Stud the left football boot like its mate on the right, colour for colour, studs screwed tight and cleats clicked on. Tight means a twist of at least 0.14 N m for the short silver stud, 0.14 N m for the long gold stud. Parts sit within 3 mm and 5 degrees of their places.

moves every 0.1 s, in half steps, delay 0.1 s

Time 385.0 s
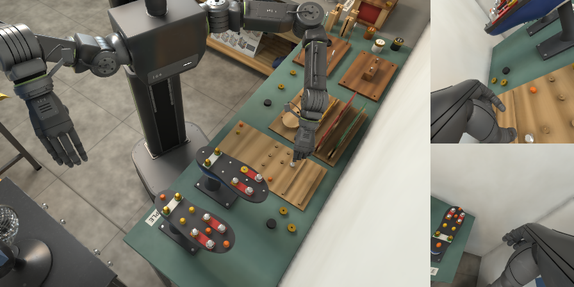C556 R429635339500600500553500415081t513490603i518589604m503590605r489590602l476588586e362620402 L573730391500600500521500598017t512482605i513440605m506464562r492466556l482467550e580662484

L513556515
L509550511
L504532507
L500516503
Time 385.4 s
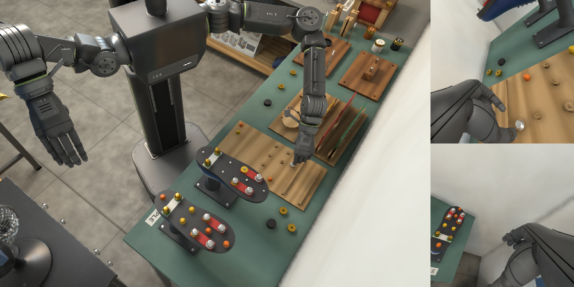C556 R429635339500600500553500415081t513490603i518589604m503590605r489590602l476588586e362620402 L576739393500600500520500598017t512482605i513440605m506464562r492466556l482467550e580666484

hold
L498500501
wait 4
L498498501
hold
hold
L499514498
L499528498
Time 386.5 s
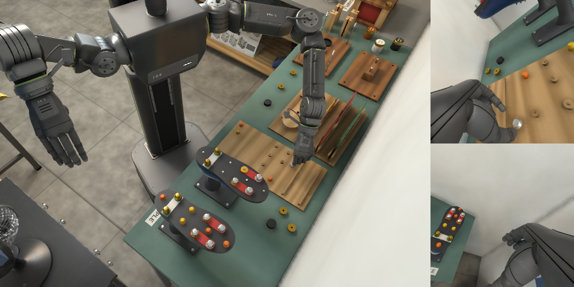C556 R429635339500600500553500415081t513490603i518589604m503590605r489590602l476588586e362620402 L576741393500600500520500598017t512482605i513440605m506464562r492466556l482467550e580667484

L499536498
L500532500
L498528501
L498524501e497506487
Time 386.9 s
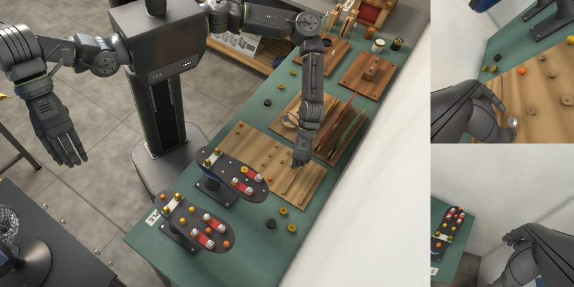C556 R429635339500600500553500415081t513490603i518589604m503590605r489590602l476588586e362620402 L576746393500600500520500598017t512482605i513440605m506464562r492466556l482467550e580670482

L498516501
hold
hold
Lt501496500i500502500
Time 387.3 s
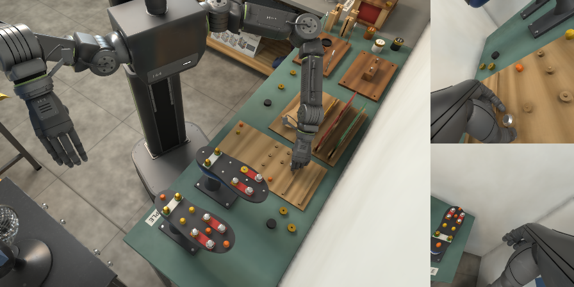C556 R429635339500600500553500415081t513490603i518589604m503590605r489590602l476588586e362620402 L576749393500600500520500598017t512482605i513440605m506464562r492466556l482467550e580671481

Lt501494500i500504500
Lt500494500
Lt500495500i500504500
Lt500495500i500504500
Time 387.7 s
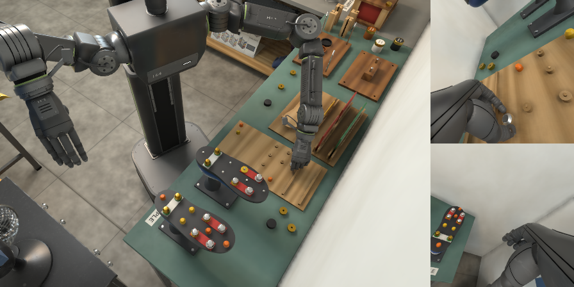C556 R429635339500600500553500415081t513490603i518589604m503590605r489590602l476588586e362620402 L576749393500600500520500598011t513477605i513443605m506464562r492466556l482467550e580671481

Lt500495500i500504500
Lt500498500i500501500
Lt501495498i501504499r500500499
Lt501494498i501506498m500500498r500500497l500500498
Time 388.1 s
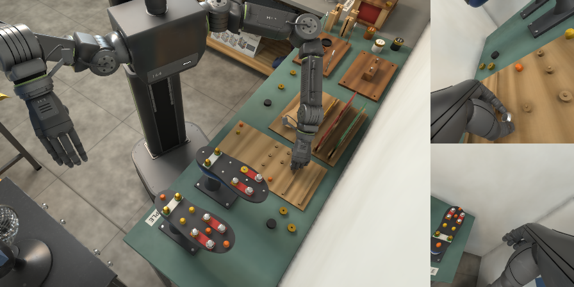C556 R429635339500600500553500415081t513490603i518589604m503590605r489590602l476588586e362620402 L576749393500600500520500598006t513473605i513445605m506463562r492466556l482467550e580671481

Lt501493498i501507498m500500497
Lt500494498
Lm500500497r499500498l501500498
Lr499500498
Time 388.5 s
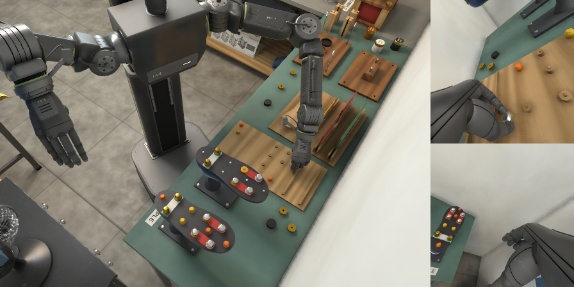C556 R429635339500600500553500415081t513490603i518589604m503590605r489590602l476588586e362620402 L576749393500600500520500598005t513473604i513446605m506463559r492466553l482467548e580671481

hold
Lm500500498r500499498l500499499
L498488501
L497466500500498500500
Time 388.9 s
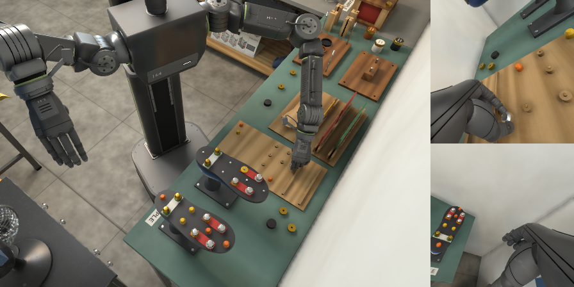C556 R429635339500600500553500415081t513490603i518589604m503590605r489590602l476588586e362620402 L576749393500600500520500598005t512473604i513446605m506463556r492466550l482466546e580671481

L490438498500494500500
L479412491500488500500
L474410488502480499500
L473424487502468499500
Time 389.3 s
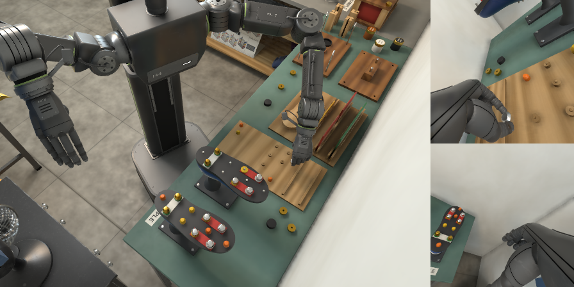C556 R429635339500600500553500415081t513490603i518589604m503590605r489590602l476588586e362620402 L574739392500600500516500599005t512473604i513446605m506463556r492465550l482466546e580666482

L475442487500460500500e498460491
L475452487500454500500e497466487
L473450484498452501500
L467444481497452500500
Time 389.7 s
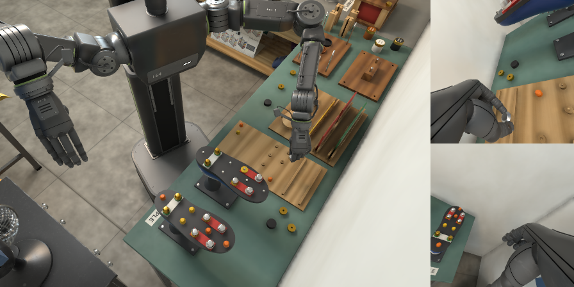C556 R429635339500600500553500415081t513490603i518589604m503590605r489590602l476588586e362620402 L570729389500600501494499600005t512473604i513446605m506463556r492465550l482466546e580659482

L462440477497452500500t502494499l500500499
L459438477499450498500
L459436477500450500500
L459436477500450500500
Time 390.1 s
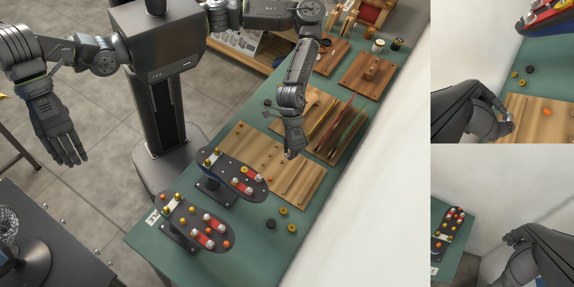C556 R429635339500600500553500415081t513490603i518589604m503590605r489590602l476588586e362620402 L563719386500600500467500594005t513473605i513446605m506463556r492465550l482466545e579656478

L458436479500452500500e480462446
L459436480500452500500e473458439
L459438480500452500500e469450440
L460440479500452500500e461442436
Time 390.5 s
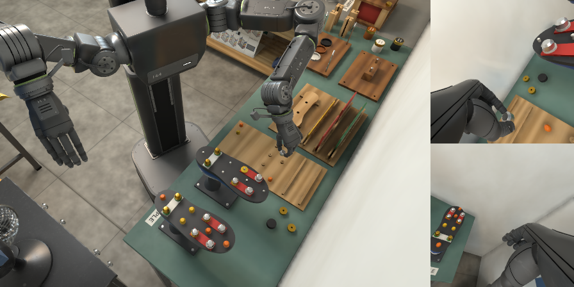C556 R429635339500600500553500415081t513490603i518589604m503590605r489590602l476588586e362620402 L557709382500600500442500581005t514473605i513446605m506463556r492465550l482466545e576650470

L458444479500452500500e452438433
L456448477500452500500e445434434
L455454476500452500500e437438430
L454460474500452500500e428440430
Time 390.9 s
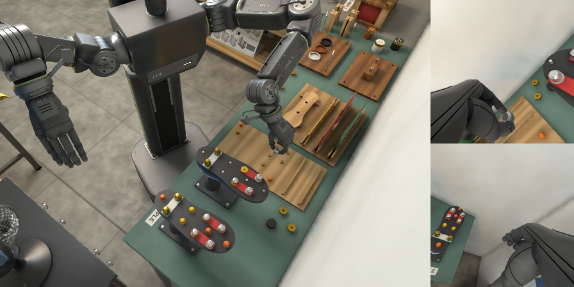C556 R429635339500600500553500415081t513490603i518589604m503590605r489590602l476588586e362620402 L550700378500600500422500562005t514473605i513446605m506463556r492465550l482466545e569640459

L448468471499452498500e416440427
L441478469500452497500e400440425
L440488467502452499500e390446426
L443496470500452500500e389456430
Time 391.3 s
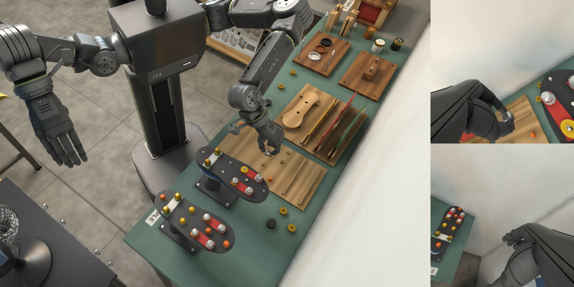C556 R429635339500600500553500415081t513490603i518589604m503590605r489590602l476588586e362620402 L541695372500600500407500538005t514473605i513446605m506463556r492465550l482466545e556630447

L451500474500452500500e392468440
L460502479500454500500e399478447
L465506480499462498500t500494498e408490455
L463510482499472498500e425502462
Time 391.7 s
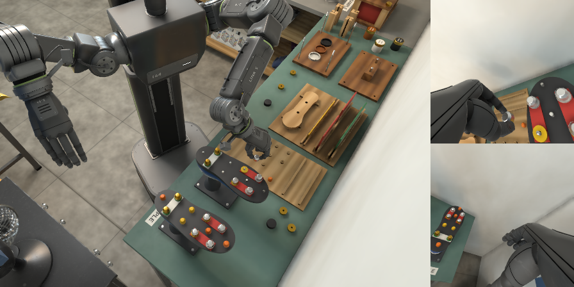C556 R429635339500600500553500415081t513490603i518589604m503590605r489590602l476588586e362620402 L533695367500600501401500511005t513473605i513446605m506463556r492465550l482466545e538623437

L463518482499484498500e444514466
L468526485e464522470
L478528490
L489520496498500501500
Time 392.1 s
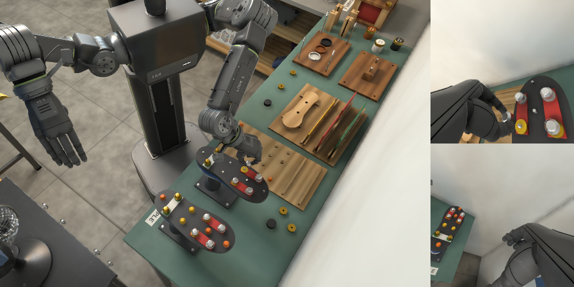C556 R429635339500600500553500415081t513490603i518589604m503590605r489590602l476588586e362620402 L527699364501600501400501502005t513473604i513446605m506463556r492465550l482466545e528624431

hold
hold
L500498503
hold
hold
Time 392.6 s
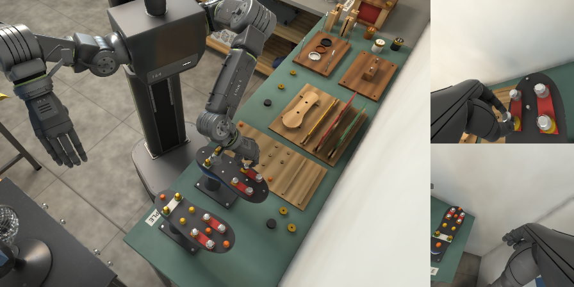C556 R429635339500600500553500415081t513490603i518589604m503590605r489590602l476588586e362620402 L526701364500600500400500502005t513473604i513446605m506463556r492465550l482466545e527626430

L498502504
L495506504500498500500
L495508504
L498508504
L500510503
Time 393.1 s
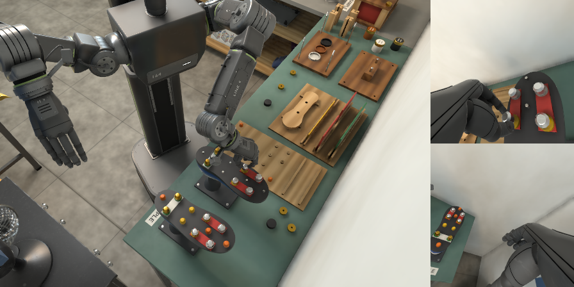C556 R429635339500600500553500415081t513490603i518589604m503590605r489590602l476588586e362620402 L525701364500600500400500501005t513473604i513446605m506463556r492465550l482466545e526626429

L500510503
hold
hold
hold
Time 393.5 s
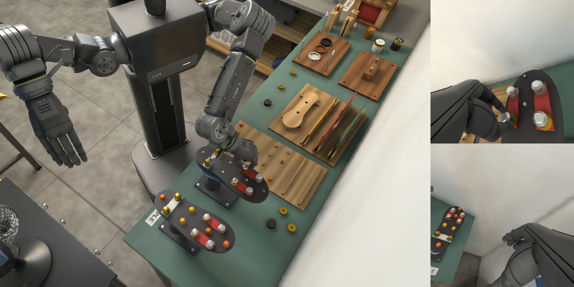C556 R429635339500600500553500415081t513490603i518589604m503590605r489590602l476588586e362620402 L525703364500600500400500501005t513472604i513446605m506463556r492465550l482466545e526627429

hold
hold
hold
L501498504500546500500t500493499i501509498e548502519
L501498504500592500500t501488497i502514496r500499499
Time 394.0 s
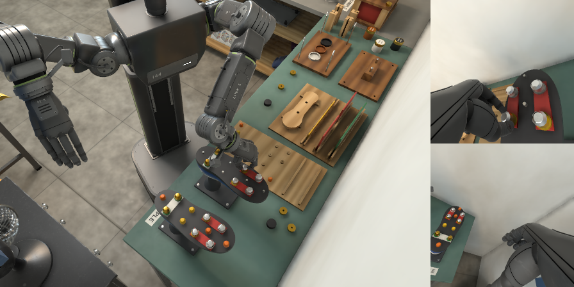C556 R429635339500600500553500415081t513490603i518589604m503590605r489590602l476588586e362620402 L525703363500600500400500502005t513472604i513446605m506463556r492465550l482466545e526627429

L502498506498628501500t501486496i503516495m500499498l500499499e615500559
L500500506500640503500t501486495r500499498e637530569
L501500504498644501500t500485495i502515495l500499499
L501498504498646501500m500500499l500500499
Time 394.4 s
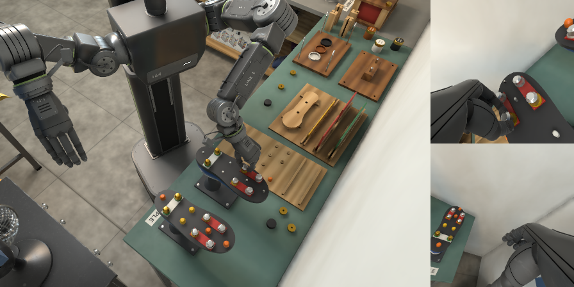C556 R429635339500600500553500415081t513490603i518589604m503590605r489590602l476588586e362620402 L525703364500600501425499566004t513471605i514447605m506462554r492464548l482465544e542627437

L501498504498646501500
L503498503498644501500
L503498503497640503500
L503498500497636503500e555602524
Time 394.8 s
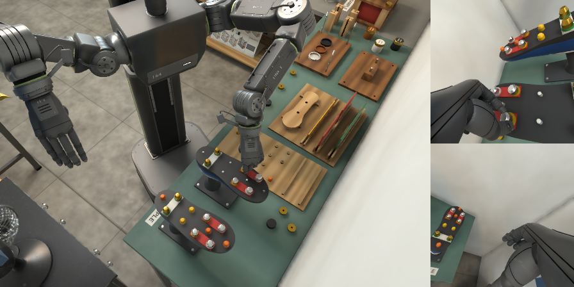C556 R429635339500600500553500415081t513490603i518589604m503590605r489590602l476588586e362620402 L525703364501600502498498600004t512471605i513447605m506462553r492464548l481465543e560635448

L504498499497636503500
L504498499497638503500
L503498500495608504500
L501498502497562505500t500487496i502512496r500500499
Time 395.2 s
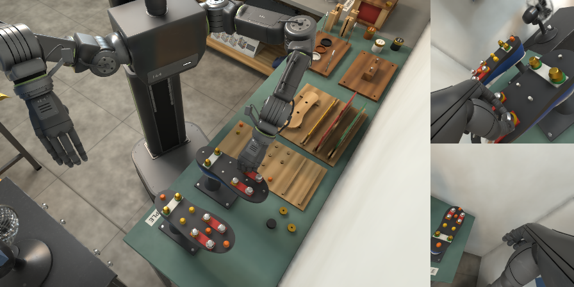C556 R429635339500600500553500415081t513490603i518589604m503590605r489590602l476588586e362620402 L526703364502600501568498573005t514472605i513447605m506463553r492464548l481465543e567652449

L500498500497490503500t500494499i501505499
L497498500500426500500t499500500i500499500r500500501e507452520
L498500501500386500500t499501500i500498500r500500501
L497500503498372501500t499501499i500498500e482396513
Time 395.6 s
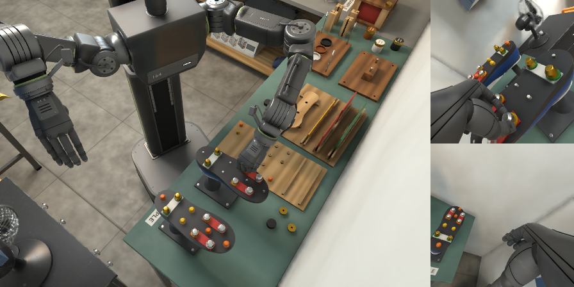C556 R429635339500600500553500415081t513490603i518589604m503590605r489590602l476588586e362620402 L526703363501600501561499579007t514474605i513447605m506463553r492464548l481465543e567654449

L497500503498368501500t500501499i500498500
L497500503497362500500t501504499i500496500
L500498503497358500500t500505500m500501504r500500502l501502502
L503498500496354498500t500503500i500499500m500501506r500500503l501502505e425460438
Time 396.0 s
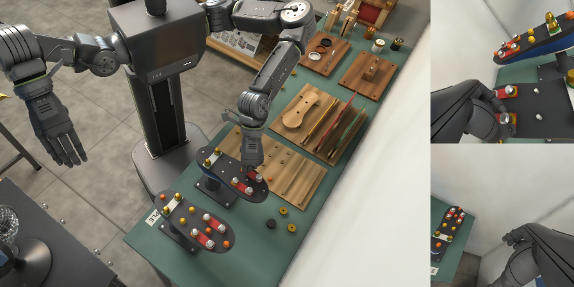C556 R429635339500600500553500415081t513490603i518589604m503590605r489590602l476588586e362620402 L525704364500600503490497599012t513477604i513443605m506463553r492464548l481465543e562639449

L503498500495354497500t499501500m499501506r500502505l500500504
L503498500499354496500t500498500i499500500m499500506r500502505l500500505e388468420
L500498503499354496500t500494500i500505500r500501504e362460421
L500498506502354496500e348466425
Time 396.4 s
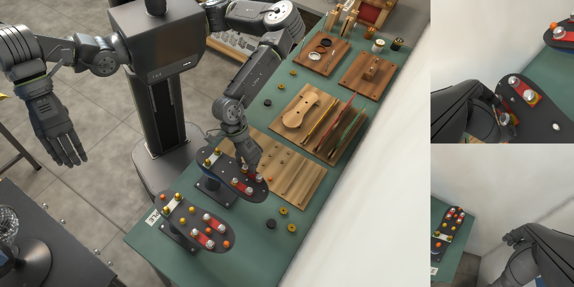C556 R429635339500600500553500415081t513490603i518589604m503590605r489590602l476588586e362620402 L526704363498600501420498560013t513478605i513442605m505464561r492466554l482467549e550633439

L498494504500382494500t499495500i500505500r500500501e369478444
L498494504500428497500t499501500i500505500
L500494503499496498500t500498500i500502500e488498495
L501498504500562500500t501493498i501507498m500500499r500500499l500500499e549494526
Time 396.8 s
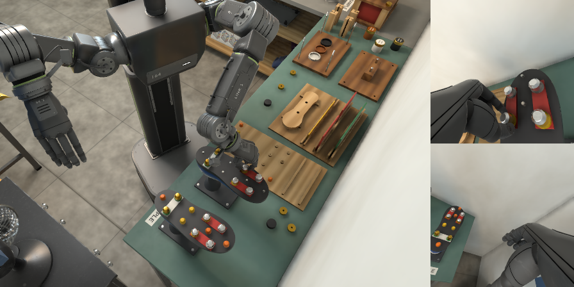C556 R429635339500600500553500415081t513490603i518589604m503590605r489590602l476588586e362620402 L526704363500600500400500505008t512475605i513447606m505464562r492466555l482467550e529628429

L501498504500610500500t501487496i502512496m500500497r500500497l500500498e587494549
L498498504500634500500t501484494i502515494l501500498e617514562
L497498503500642500500i502513495m500500497r500500498l501500498e632540570
L498496504498644501500t500484495i502514495m500500497r500500498l501500498
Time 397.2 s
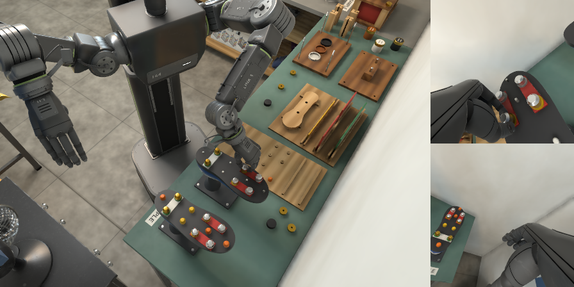C556 R429635339500600500553500415081t513490603i518589604m503590605r489590602l476588586e362620402 L526704363500600501419499559005t513473604i513448605m505463560r492466553l482467548e540628435

L500496503498646501500r500500498
L500496503498646501500i503515495m500500497r500500498l500500498
L500496503497644500500r500500498l500500498
L501496502496638501500
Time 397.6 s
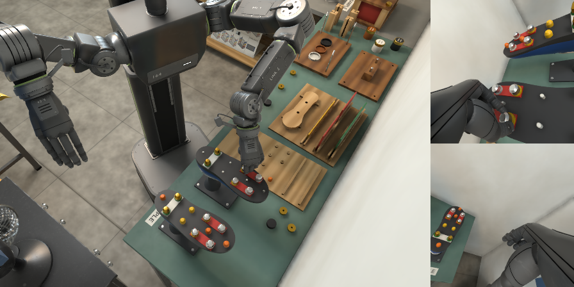C556 R429635339500600500553500415081t513490603i518589604m503590605r489590602l476588586e362620402 L525704364500600503489497599005t512473604i513448605m505463556r492466550l482467546e559635447

L503496500495636504500t502486495i502516494m500500498r500499498l500499498
L503498500495638504500
L500496500495622504500
L498496501495582504500i502514495m500499498r499499499l500499499e491554474
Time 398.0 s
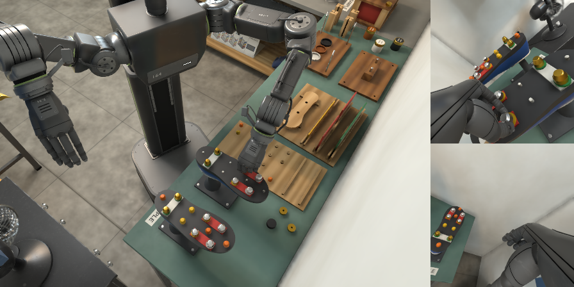C556 R429635339500600500553500415081t513490603i518589604m503590605r489590602l476588586e362620402 L526704364502600501562498578005t513474604i514449605m505463554r492465548l482466544e566650450

L500496503497520503500t500491498i501508498m500500499r500500499
L500498503500450500500t499499500i500501500m500500501r500500501l500501500
L500498503502402499500t499500500i500499500r500500501l500501501e500420524
L500498503500380500500t500501500i500498500
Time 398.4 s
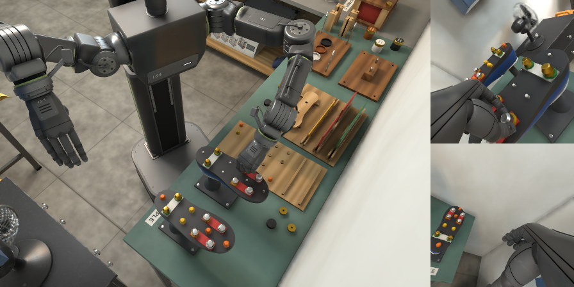C556 R429635339500600500553500415081t513490603i518589604m503590605r489590602l476588586e362620402 L526704363501600501567499575007t513475605i514448606m505463554r492465548l482466543e566654448

L500498503498374501500t500501500i500498500
L498498504498368501500t501502500i500497500e459424483
L500496503497362500500t501503499i500496499
L501496502496356498500i500497500
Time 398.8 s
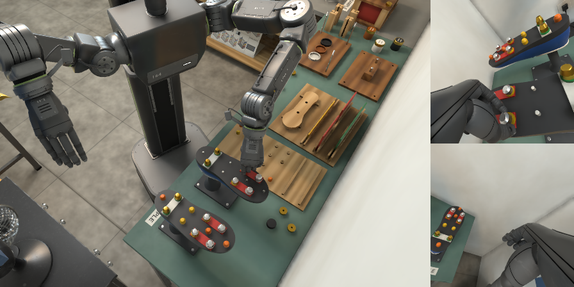C556 R429635339500600500553500415081t513490603i518589604m503590605r489590602l476588586e362620402 L525704364500600503500497600011t513477605i514445606m505463555r492465549l482466544e562638450

L503496500495354497500t500502500m500501502r500500501l501500501e420472432
L503496500496354495500i499499500m500501504r500502503l500500502e402474424
L501496502499354496500t499497500i499503500m500500507r500501507l500501506e377466422
L500496503500354497500t499494500i499505500e362472423
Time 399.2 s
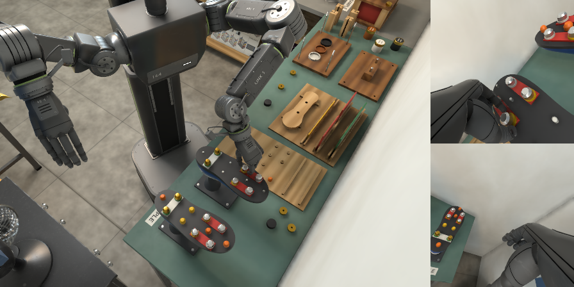C556 R429635339500600500553500415081t513490603i518589604m503590605r489590602l476588586e362620402 L526704363499600501427499568014t513480605i513442605m505464558r492466551l482466546e551633440

L498496504500364497500i500505500e360480433
L497496505500404497500t500501500i500506500
L495494504500448497500t501499500
L498498504t501494498i501505498r500500499l501500499e471502488
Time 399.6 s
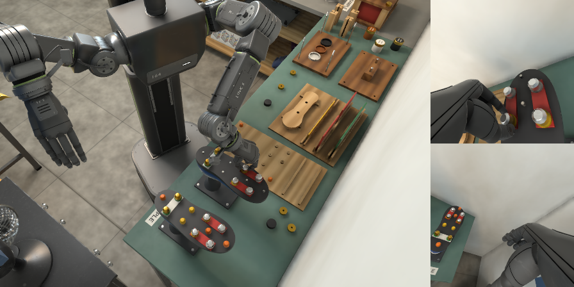C556 R429635339500600500553500415081t513490603i518589604m503590605r489590602l476588586e362620402 L526704363500600500400500506009t512477605i513447606m505463562r492466556l482467550e531628430

Lt501488497i502511496m500500498r500500497l501500498
Lt501485495i502514494m500500497
Li502514495r500500497l501500498
Lt501486496m500500497l501500498
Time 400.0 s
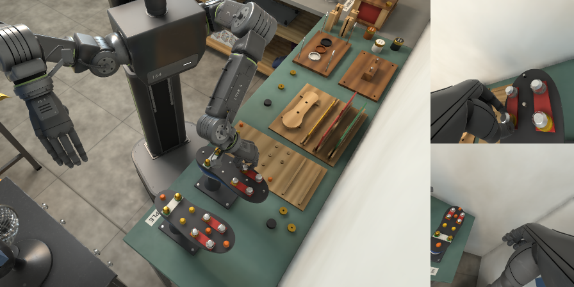C556 R429635339500600500553500415081t513490603i518589604m503590605r489590602l476588586e362620402 L526704363500600500400500501005t513474604i513448605m505463560r492466553l482467548e527628428

L501498504500528500500r500500498e529502509
L501498504500574500500m500500497r500500498l500500498e564494532
L501498504498612501500e597494551
L498498504498634501500m500500497r500500498l500500498e622514564
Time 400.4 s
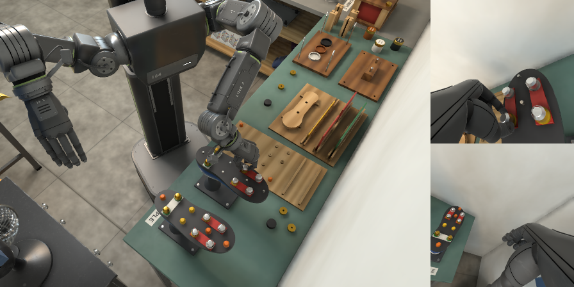C556 R429635339500600500553500415081t513490603i518589604m503590605r489590602l476588586e362620402 L526704363500600501403500524005t513474604i513449605m505463557r492466551l483467546e531628430

L498498504498642501500e634540572
L500498503498646501500
L500498503498646501500m500499498r500499498l500499499
L500498503498646501500
